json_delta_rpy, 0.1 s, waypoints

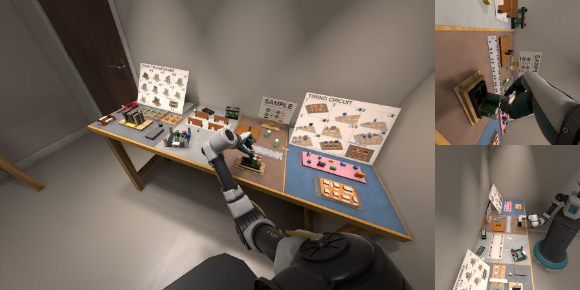R 441 -448 88, -45 -60 -66, 80 -61 1, 5, tips 16 32 124, 15 61 125, 7 45 64, -10 43 56, -22 41 51. Base. Head -30 38. Camera 107 -47 566, 63 -39 -67, -50 -87 4

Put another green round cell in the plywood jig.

{"arm": {"position": {"x": 0.6, "y": -0.5, "z": -6.3}, "grip": 0.00, "thumb": {"thumb_x": -0.2, "thumb_y": 8.0, "thumb_z": -2.1}, "index": {"index_x": 1.0, "index_y": -7.8, "index_z": -2.1}, "middle": {"middle_x": 0.0, "middle_y": 0.1, "middle_z": 0.2}, "ring": {"ring_x": -0.1, "ring_y": 0.2, "ring_z": -0.3}, "little": {"little_x": 0.9, "little_y": -1.3, "little_z": 1.3}}, "head": {"pan": 1.0, "tilt": -0.1}}
